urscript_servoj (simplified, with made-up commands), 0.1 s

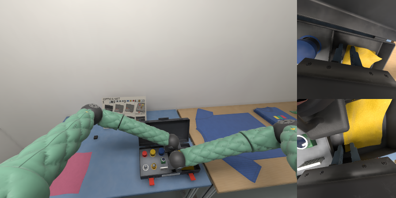R joints 72 43 -120 124 -144 77 -89, 532 -183 32, 28 -17 -95, 11 -97 21, 22. L joints 74 12 -114 99 49 -60 -68, 641 -171 33, 26 -17 -95, 12 -97 20, 22. Torso joints 858. Base. Camera 155 -1 836, 83 2 -55, 2 -100 0
right: servoj([1.2627, 0.7562, -2.0980, 2.1723, -2.5176, 1.3448, -1.5606])
right: rq_move(205)
left: servoj([1.2877, 0.2090, -1.9827, 1.7276, 0.8602, -1.0449, -1.1873])
left: rq_move(203)
set_torso([0.858])
set_base([0.000, 0.000, 0.0000])

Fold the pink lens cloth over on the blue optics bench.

right: servoj([1.2678, 0.7726, -2.0821, 2.1956, -2.5122, 1.3187, -1.5584])
left: servoj([1.3112, 0.2049, -1.9871, 1.7427, 0.8920, -1.0898, -1.1951])
set_base([0.000, 0.000, 0.0001])
